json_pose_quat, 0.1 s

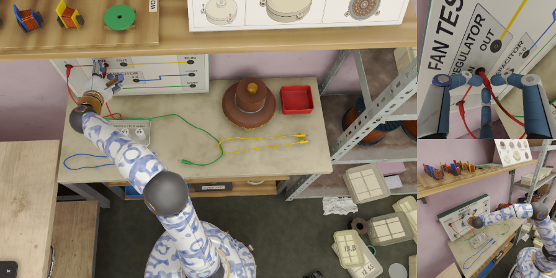R 681 238 205, 87 -8 -49, -49 3 -87, 17, tips 0 -16 132, 15 8 132, -15 8 132. Base. Camera 55 -16 1129, 36 -4 -93, -13 -99 -1
{"arm": {"position": [0.681, 0.238, 0.205], "rotation": [0.336, -0.584, 0.636, -0.376], "gripper": 0.017, "thumb": [0.000, -0.016, 0.132], "index": [0.015, 0.008, 0.132], "middle": [-0.015, 0.008, 0.132]}, "base": [0.000, 0.000, 0.000]}

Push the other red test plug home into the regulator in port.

{"arm": {"position": [0.676, 0.240, 0.204], "rotation": [0.361, -0.569, 0.619, -0.403], "gripper": 0.018, "thumb": [0.000, -0.017, 0.132], "index": [0.014, 0.008, 0.132], "middle": [-0.015, 0.007, 0.132]}}
